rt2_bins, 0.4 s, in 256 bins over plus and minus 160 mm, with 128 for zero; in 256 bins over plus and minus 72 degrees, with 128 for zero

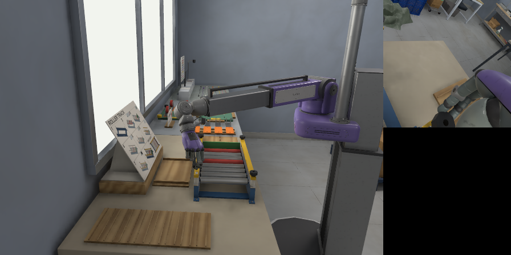R 529 615 150, 1 -1 -100, -66 75 -1, 23, tips 14 29 121, 24 66 123, 6 68 122, -8 29 64, -17 31 56. Base. Camera 220 1639 633, 29 -91 -29, -95 -31 1

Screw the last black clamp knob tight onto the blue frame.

0 128 128 125 128 128 128 233 128 128 128 128 128 128 128 128 128 128 128 128 128 128 128 128 128 128
